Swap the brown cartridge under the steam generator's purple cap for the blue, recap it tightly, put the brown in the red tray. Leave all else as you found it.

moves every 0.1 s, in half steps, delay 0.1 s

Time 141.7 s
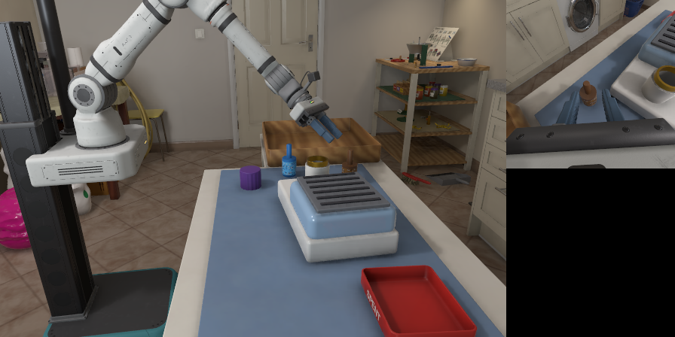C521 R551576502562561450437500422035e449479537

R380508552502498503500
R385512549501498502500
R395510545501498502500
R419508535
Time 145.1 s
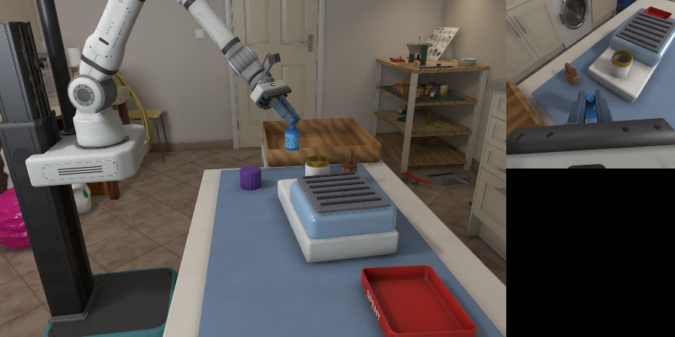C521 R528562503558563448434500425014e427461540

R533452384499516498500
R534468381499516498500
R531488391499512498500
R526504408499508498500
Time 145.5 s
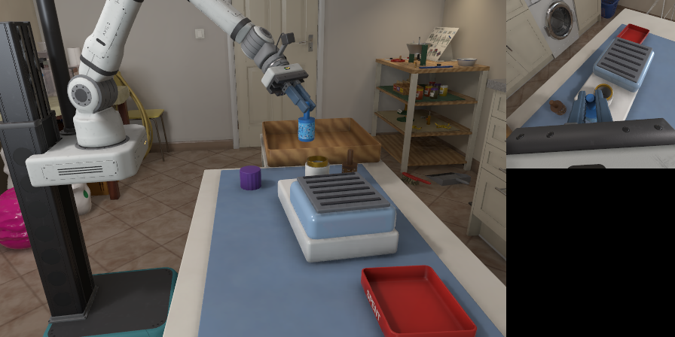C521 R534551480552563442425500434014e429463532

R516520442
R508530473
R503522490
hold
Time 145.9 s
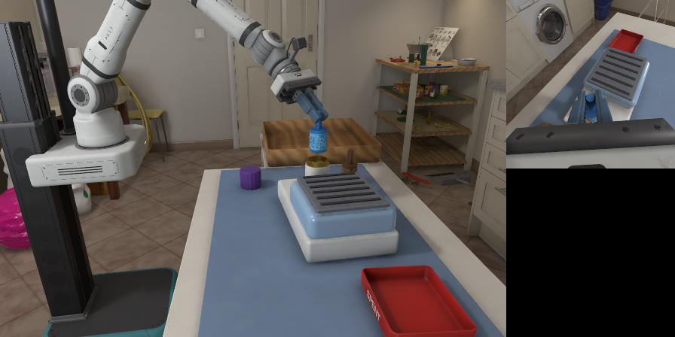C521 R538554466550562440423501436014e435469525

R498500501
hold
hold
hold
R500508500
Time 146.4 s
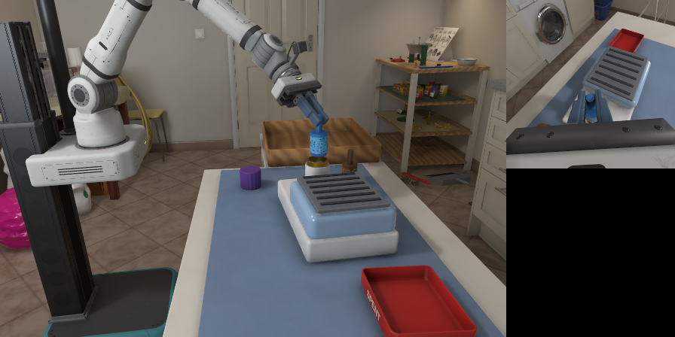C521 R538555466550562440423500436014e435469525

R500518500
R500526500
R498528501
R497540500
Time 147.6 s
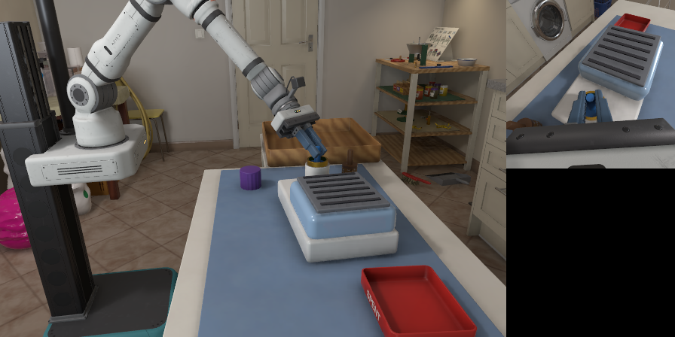C521 R538575466551561439423500436013e444477522

R500514497
R502504499502500503522
R502500499
hold
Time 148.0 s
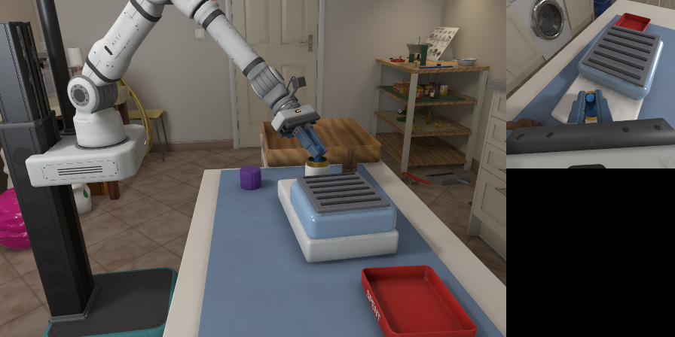C521 R538575466550562439423500436019e444477522

hold
R497498500
hold
hold
hold
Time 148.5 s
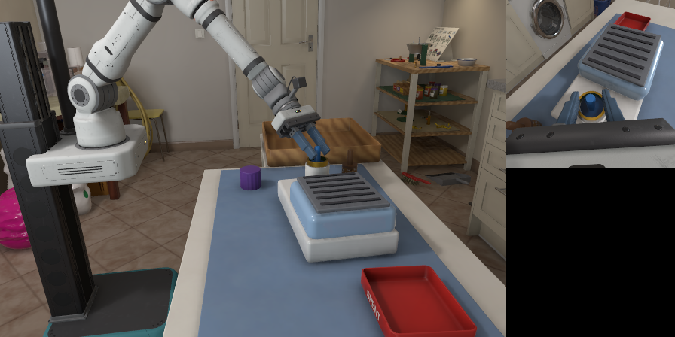C521 R538575466550562440423500436035e443477522

R496480505
R489462512
R477448523504500502500
R464450532507500507538
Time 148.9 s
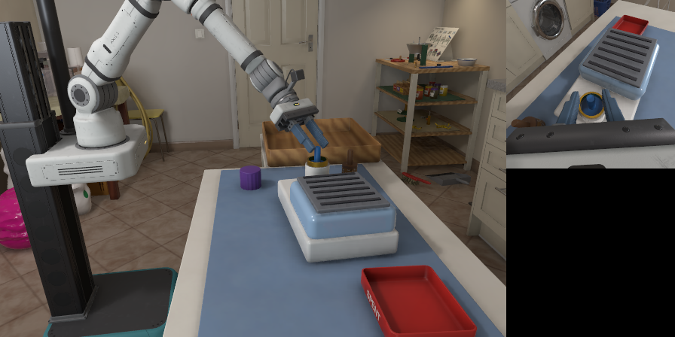C521 R537570467550563440423500436035e441474523

R447468540516498516500
R432492545524498524500
R424508548531496530500
R421518551535496532500
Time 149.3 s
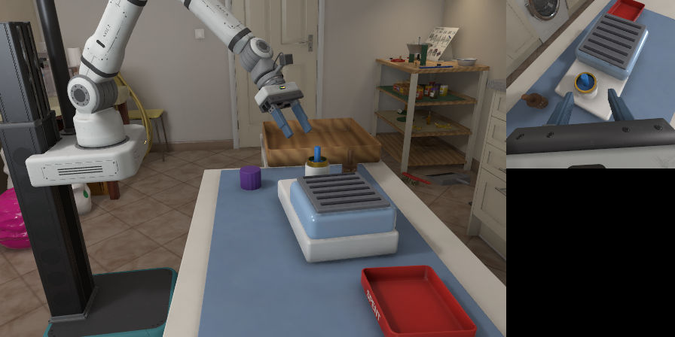C521 R524565476541576450424498435059e431466527

R419524552536496534500
R413538556541494537500
R406554561547492543500
R417568553545492539500
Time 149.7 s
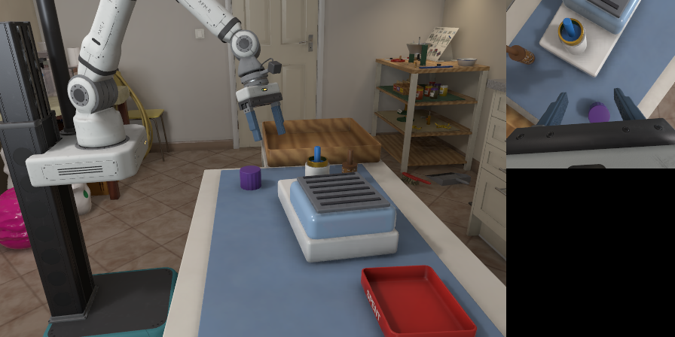C521 R506571488520595475427498432073e424461528

R439576543539494531500
R464570525525498522500
R482554510512498511500
R492530503
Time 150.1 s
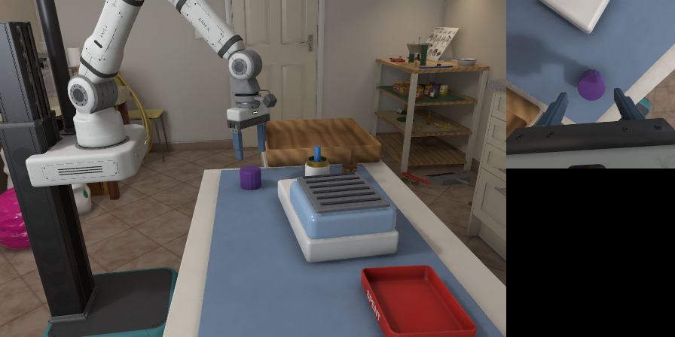C521 R496586496501600498430500429073e429466523

R497512500501500502500
hold
R500500500
R500500500
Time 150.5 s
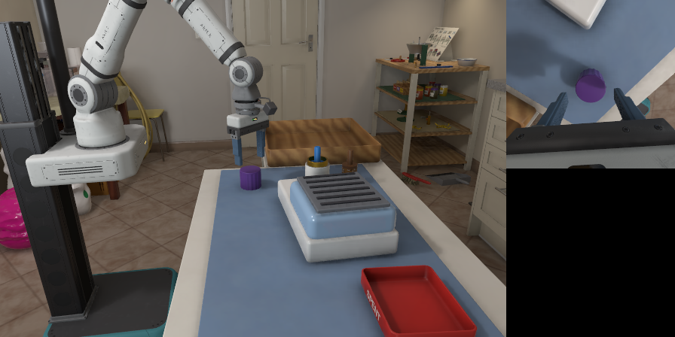C521 R495589496500600500430500428073e432468521

R498514501
R498536501
R500556500
R500566500
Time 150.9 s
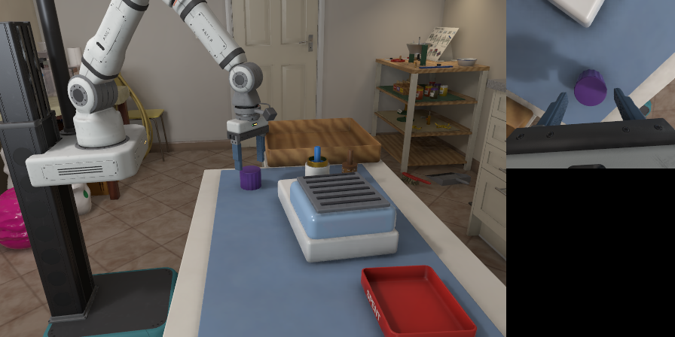C521 R495594496500600500430500428073e433469521

R500556500
R500540500
R500520500
hold
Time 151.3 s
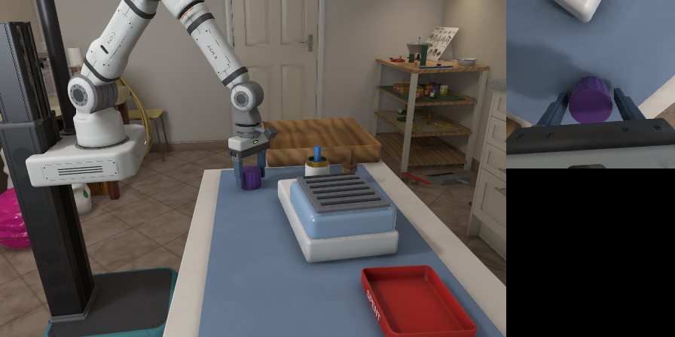C521 R495604496500600500430500428073e440475518

hold
R497500500500500500470
hold
R500500500
hold
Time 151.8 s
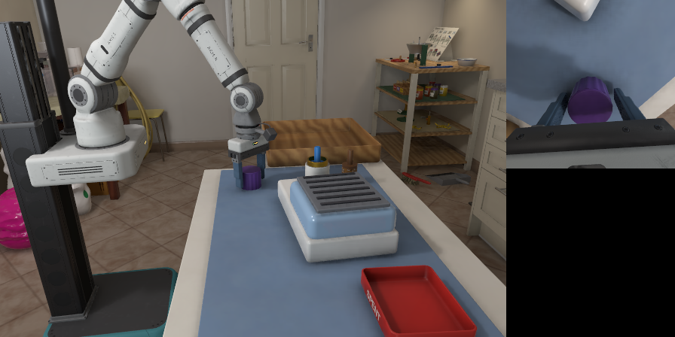C521 R495605496500600500430500428073e440475518

hold
hold
hold
hold
hold
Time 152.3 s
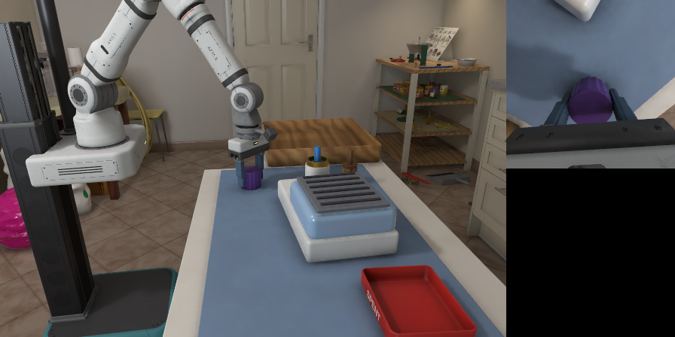C521 R495605496500600500430500428057e440475518

hold
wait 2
R500482500
R500462500
R500432500
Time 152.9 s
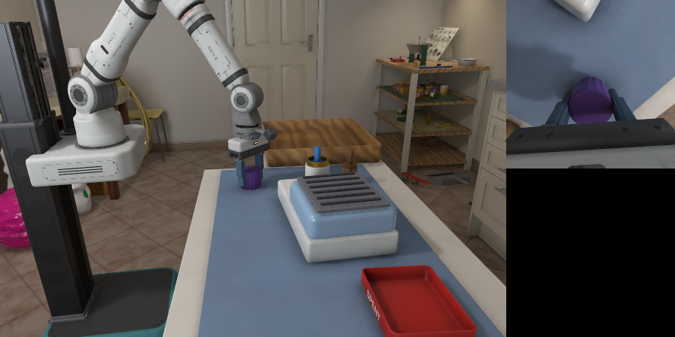C521 R495604496500600500430500428056e439475518

R502408499500498500500
R508388494500496500500
R516382489500494500500
R536392478500494500500
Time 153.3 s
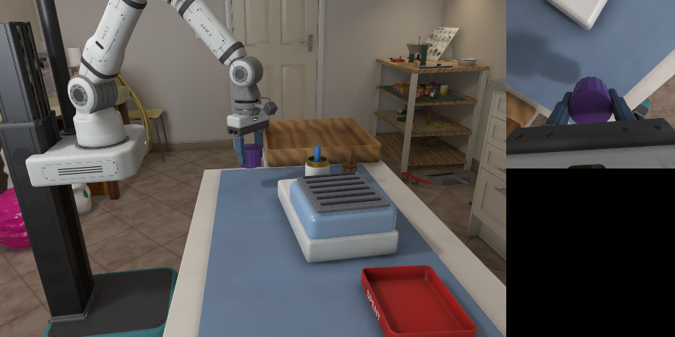C521 R496585495500600499431500427056e430467522

R554408465501494502500
R576432449501494502500
R591456438500494500500
R601478432500494500500
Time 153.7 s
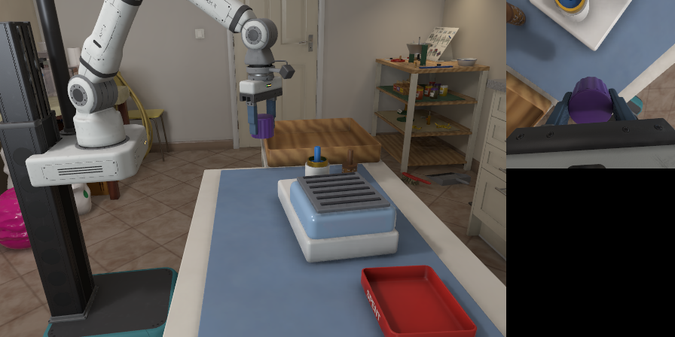C521 R506565488500600500435500424056e430466521

R603492430499494498500
R598500434499494498500
R586506442
R562516459
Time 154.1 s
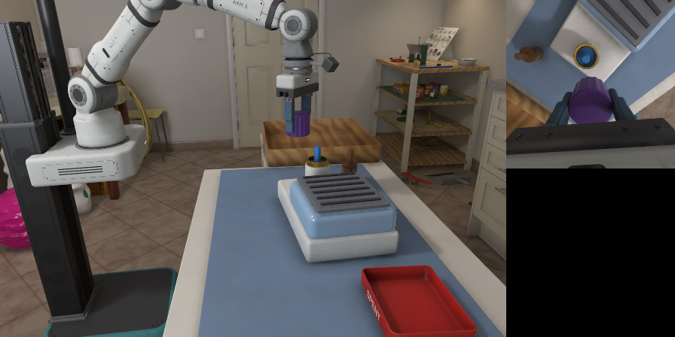C521 R527561474499600500438499422056e445483512

R537524476
R516514491
R503504498
hold
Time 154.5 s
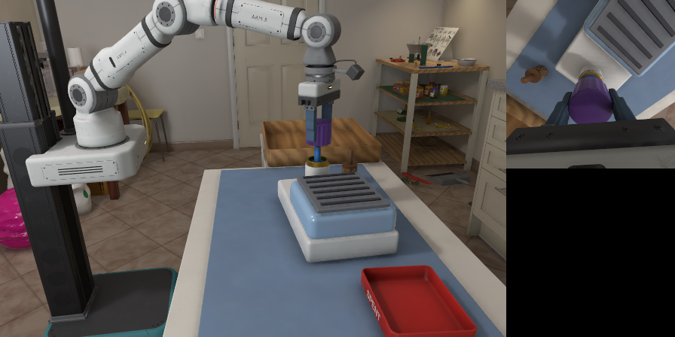C521 R536565468500600499438499421056e453496507

hold
R500520500
R498540501
R498548501
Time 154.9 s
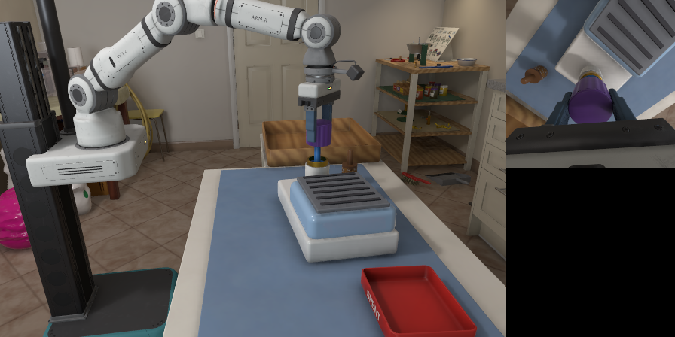C521 R536566468500600499438500421056e453496507

R500540500
R500532500
R500524500
hold
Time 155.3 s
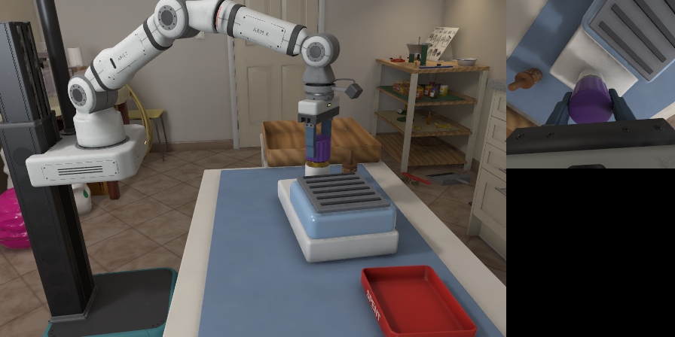C521 R536575468500600499438500421056e454498507

hold
R498504501
R497498500
R497496500
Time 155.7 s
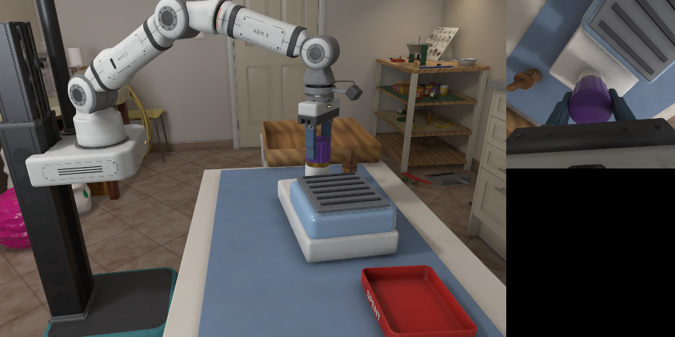C521 R536575468500600499438500421056e454498507

R496498501
R497502500
R499506498
R500508500
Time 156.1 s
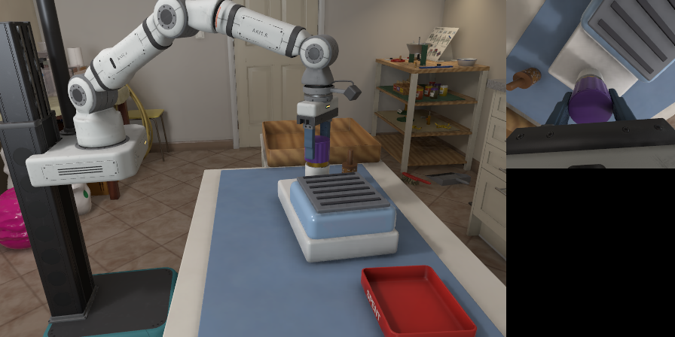C521 R536575468500600499438500421056e454497507

R500510500
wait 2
R500512500
hold
R500510500
hold
R499508498
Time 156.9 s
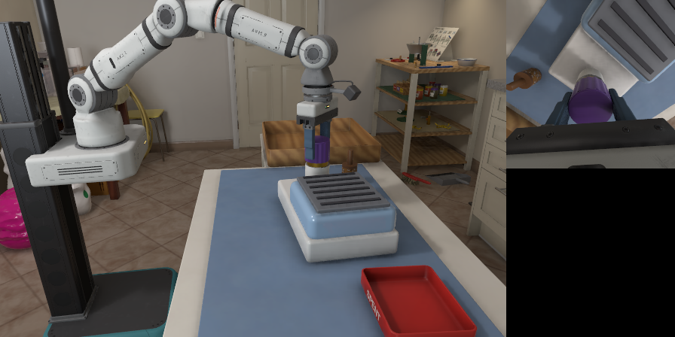C521 R536576468501600500438500421056e454497507

R498508501
R500508503
hold
R501508502
R503508500501498502500
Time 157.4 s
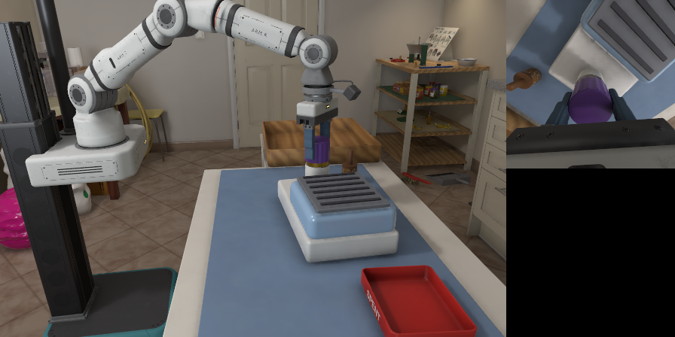C521 R536576468501600499438500421056e454497507

hold
hold
R500502500
R500504500
R498506501498500501500
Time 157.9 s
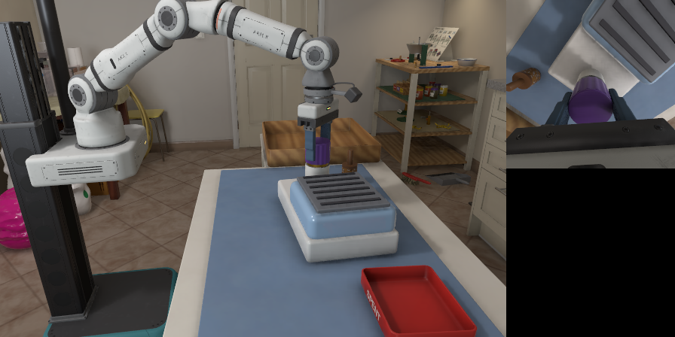C521 R536576468500600500439500421056e454498507

R497508500
R497508500500500503500
R497510500
R497510500501500504500
hold
R498510501
R500510500502500503500
R497508500
hold
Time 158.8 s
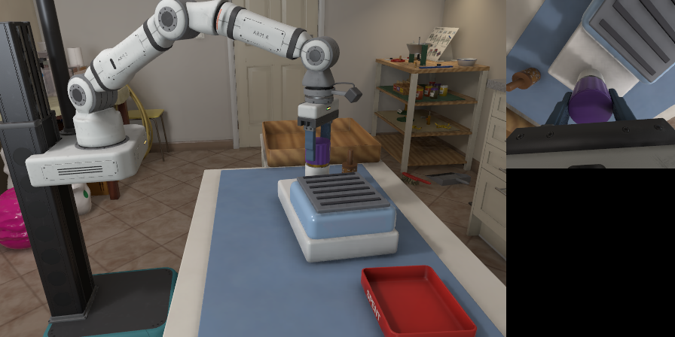C521 R536576468500600500439500421056e455499507

hold
R498508501
R497508502
R500508503
hold
R501508502
hold
R502508499
hold
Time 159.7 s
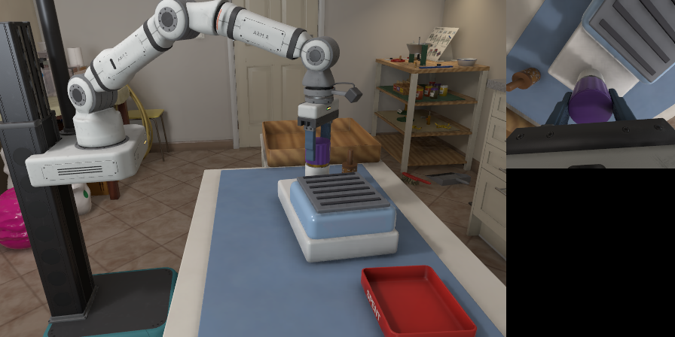C521 R536576468500600500439500421056e455499507

hold
R500508497501500502500
R499508496
R498508497
hold
R496506498
R493506497
R494508499
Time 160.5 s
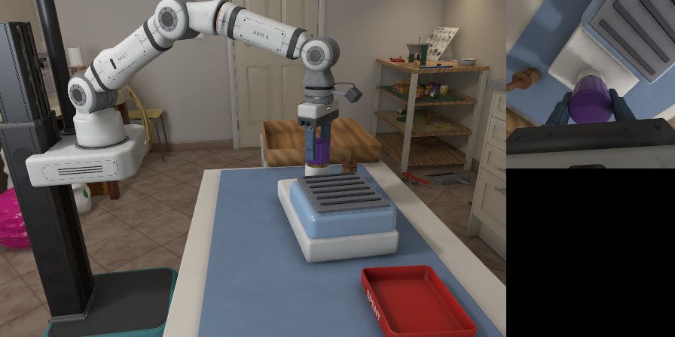C521 R536576468500600500439500421056e455499507

R494508502
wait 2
R495508506
R496508505
R497508507
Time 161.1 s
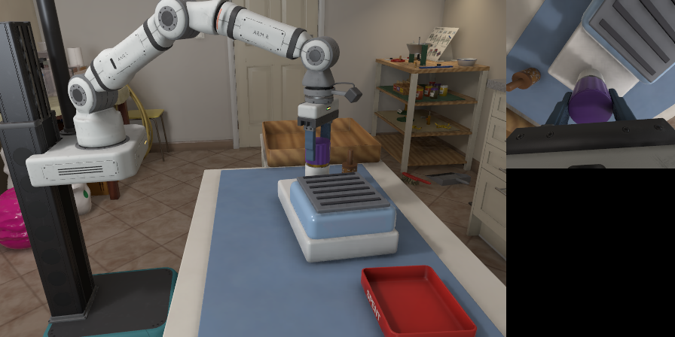C521 R536576468500600500439500421056e454498507

hold
R500508507
R503508508
hold
R503508505
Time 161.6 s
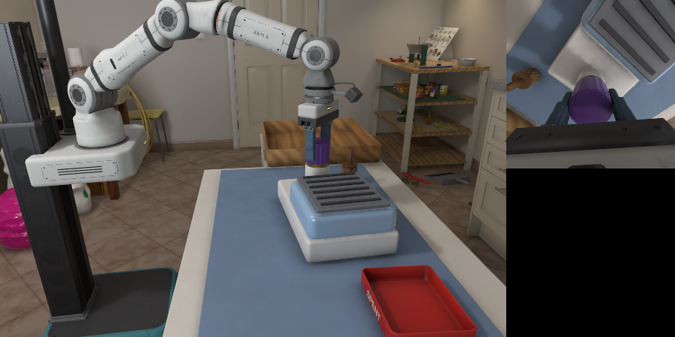C521 R536576468500600500439499421056e455499507

R505508504
R508508504
R507508503
R507506500
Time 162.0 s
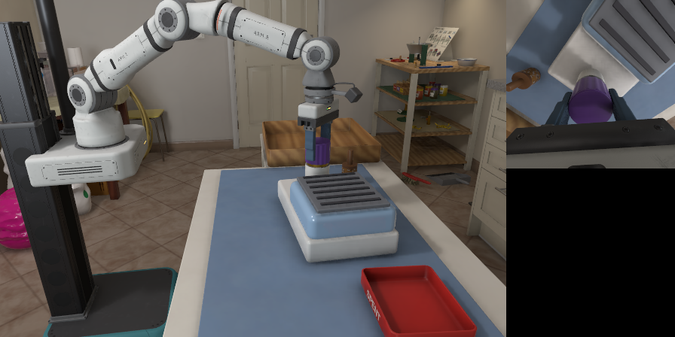C521 R536576468499600500439499421056e455499507

R503502500500500500500
hold
hold
hold
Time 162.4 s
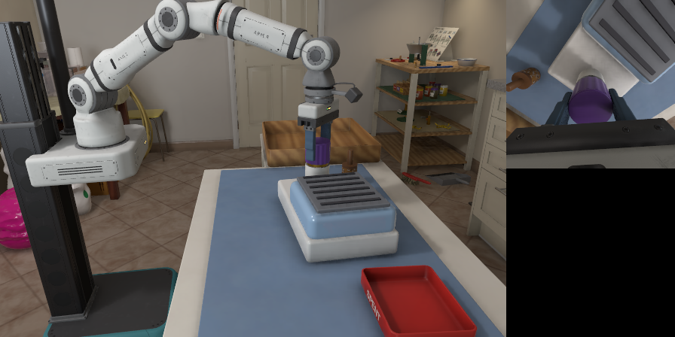C521 R536576468499600500439499421056e455499507

hold
R503502500500550500500
R503502500500600500500
R503502500498620501500
R503502500498622501500
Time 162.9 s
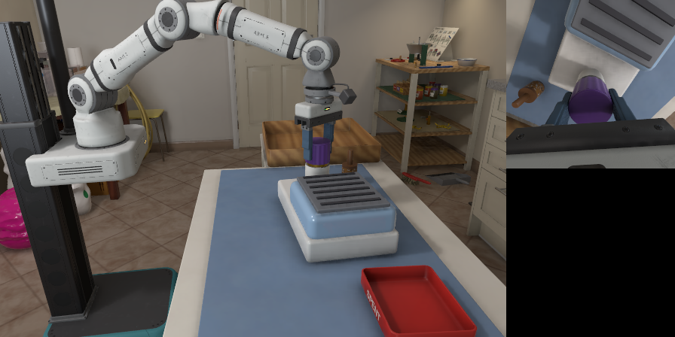C521 R536577468499600500415500447056e455499507

R503502500498624501500
R503502500498624501500
R503502500498624501500
R503502500500624503500
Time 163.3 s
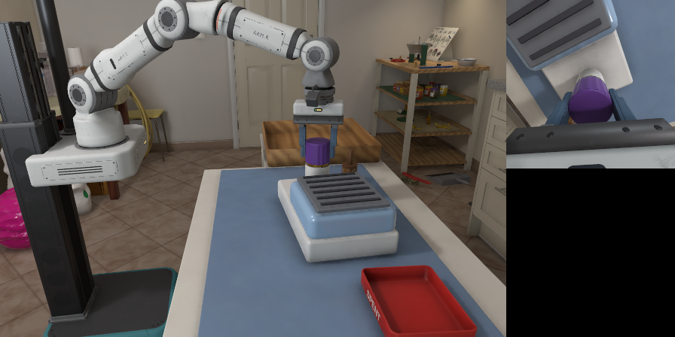C521 R536577468500600500405500533056e455498507

R504502499500624503500
R504502499500624503500
R504502499500622503500
R504502499500622503500
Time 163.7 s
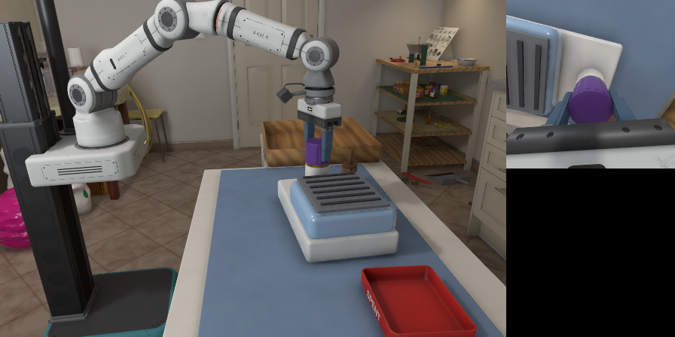C521 R536577468500600500467500594056e455499507

R504502499500624500500
R504502499500624500500
R504502499500624500500
R504502499501624502500
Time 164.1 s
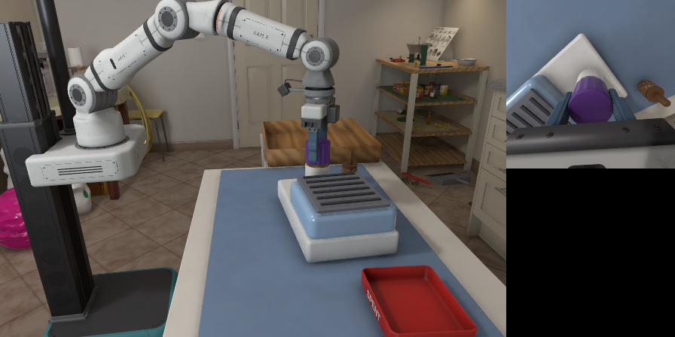C521 R536577468500600500553500585056e455499507

R504502499501624502500
R504502499498622501500
R504502499498622501500
R504502499498624501500
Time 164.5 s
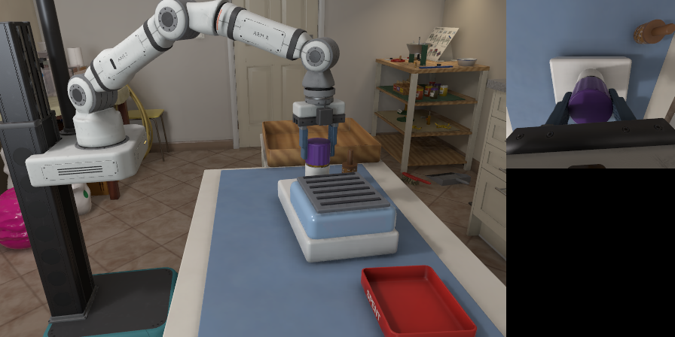C521 R536577468500600500599500511056e455499507

R503502498498624501500
R503502498500624503500
R502502499500624500500
R503502500498624501500
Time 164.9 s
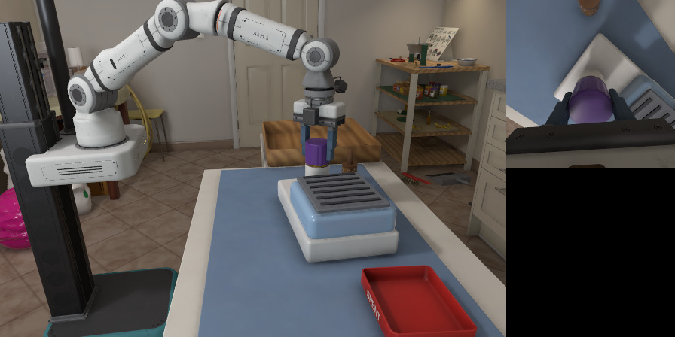C521 R536577468500600500570500429056e455499507

R503502500498622501500
R503502500501614502510
R503502500501572502500
R503502500501528502500
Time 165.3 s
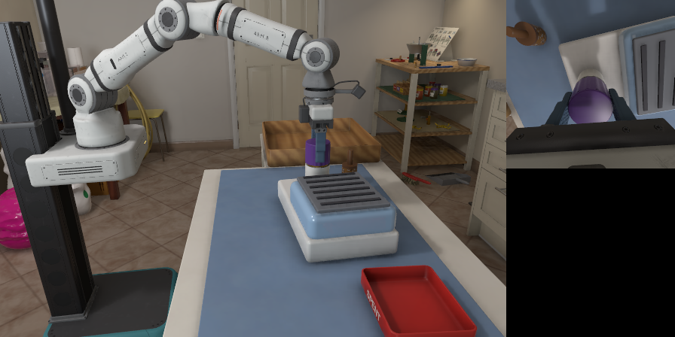C521 R536577468500600500490500401056e455499507

hold
hold
hold
hold
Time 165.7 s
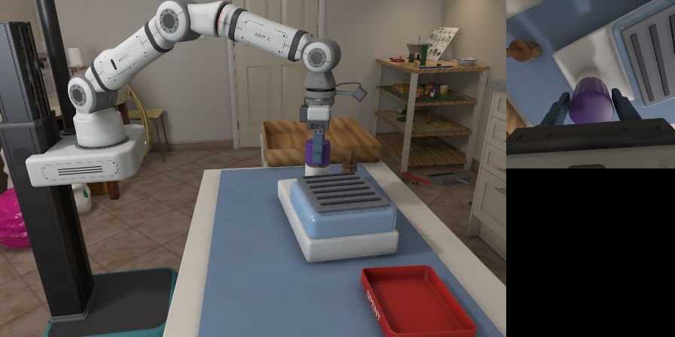C521 R537577468499600500478500403066e455500507

R500500500500450500500
R499500498500400500500
R500500500500380500500
R500498500502378499500
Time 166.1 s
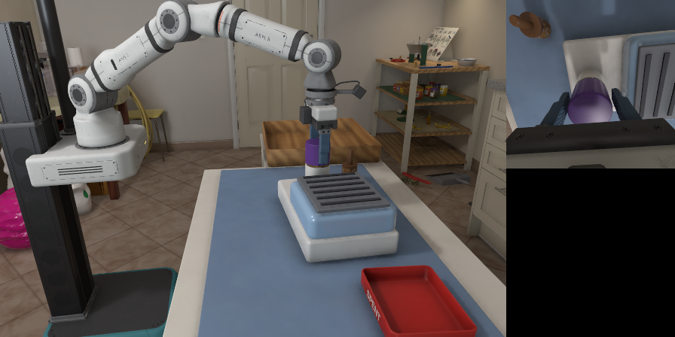C521 R537578468499600500524500403066e455500507

R498498501502378499500
R499500498502378499500
R500500500500378500500
R500500500500378500500
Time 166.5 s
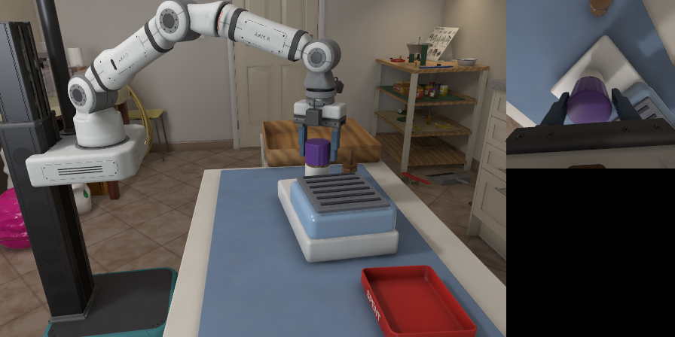C521 R537578468499600500591501458066e455500507

R498498501502378499500
R500498500502378499500
R500500500500378500500
R500500500500378500500
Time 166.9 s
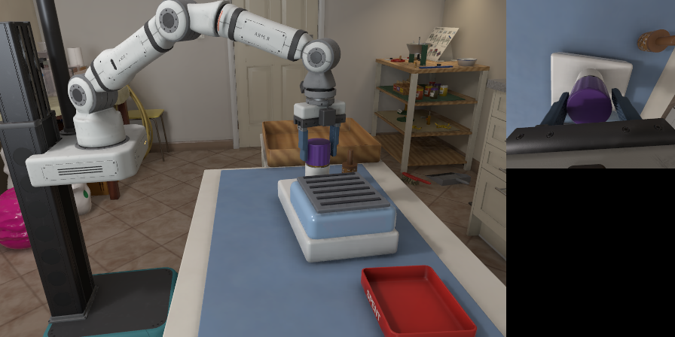C521 R537577468499600500589501545066e455499507

R500500500500378500500
R500498500502378499500
R500500500502376499500
R500500500500376500500
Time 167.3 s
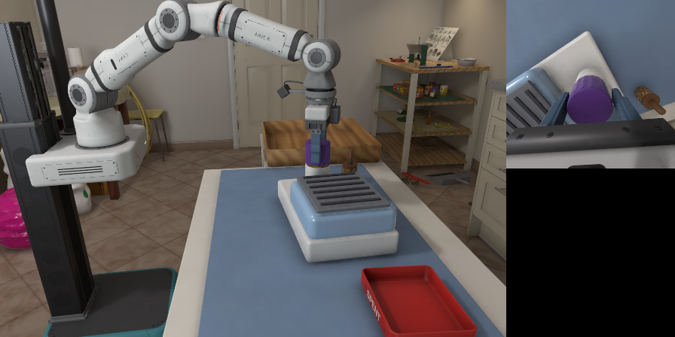C521 R537577468499600500520500598066e455499507

R500500500500378500500
R500498500500378500500
R497500500500378500500
R498500501500378500500
